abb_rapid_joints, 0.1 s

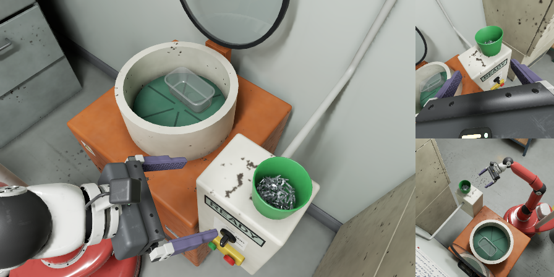R joints -25 -6 -51 69 35 70 137, 504 -122 1064, 82 25 -51, 29 -96 0, 110. Torso joints 185. Camera 509 -278 1474, 6 53 -85, 99 -11 1
MoveAbsJ [-24.6,-5.7,-51.2,68.8,35.3,70.5,137.1], vmax, fine, tool0;
g_MoveTo 110.0;
Set_torso [185.2];

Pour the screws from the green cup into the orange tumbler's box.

MoveAbsJ [-23.4,-1.8,-50.4,65.3,33.5,66.9,143.3], vmax, fine, tool0;
